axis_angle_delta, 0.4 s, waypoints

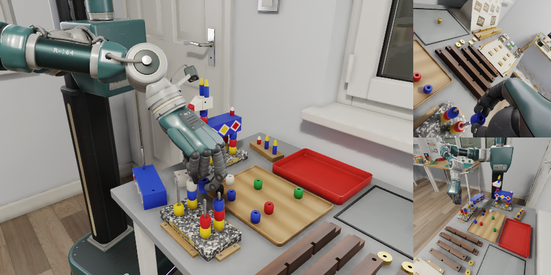R 587 -235 151, 1 1 -100, 100 0 1, 14, tips 15 32 124, 23 60 125, 7 62 125, -11 43 56, -22 41 51. Camera 876 -628 457, -53 74 -41, 82 58 -1

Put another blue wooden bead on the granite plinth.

position: 0.1 0.0 -2.3; rotation: -0.53 0.27 0.81 0.1; gripper: 0.0; thumb: 0.0 0.8 -0.2; index: 0.0 -0.2 0.0; middle: 0.0 -0.6 -0.3; ring: 0.0 0.0 0.0; little: 0.1 -0.1 0.1
